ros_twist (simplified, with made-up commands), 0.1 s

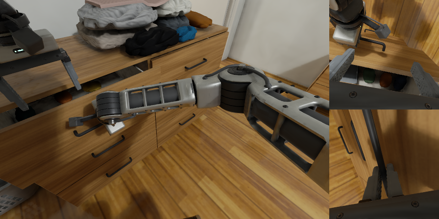R 498 131 122, 53 31 -79, 68 40 61, 11. L 424 194 315, 0 0 -100, -52 85 0, 100. Base. Camera 119 -15 523, 70 -12 -70, -17 -98 0

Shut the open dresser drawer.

right_twist: {linear: {x: 0.106, y: 0.061, z: 0.000}, angular: {x: 0.00, y: 0.00, z: 0.00}}
right_gripper: {position: 0.000}
left_twist: {linear: {x: -0.093, y: 0.172, z: 0.040}, angular: {x: -0.01, y: -0.03, z: -0.04}}
left_gripper: {position: 0.100}
cmd_vel: {linear: {x: 0.000, y: 0.000}, angular: {z: 0.00}}
